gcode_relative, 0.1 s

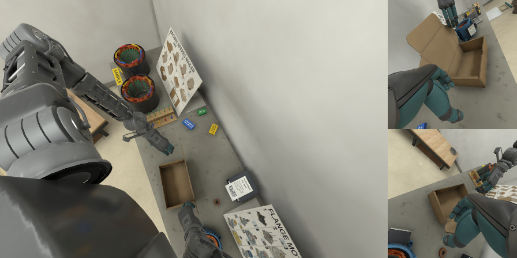R 137 -30 170, 27 -21 -94, -11 96 -24, 42, tips 15 18 124, 21 75 125, 4 75 125, -12 76 121. L 182 312 109, 5 1 -100, -34 94 -1, 60, tips 15 -10 125, 21 -84 125, 5 -84 125, -12 -85 121. Base. Head 55 69. Camera 192 46 930, 21 30 -93, 82 -57 0

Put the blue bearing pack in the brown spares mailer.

T2 G91 G1 X0.9 Y1.5 Z0.0 A0.4 B0.5 C1.7 S59.8
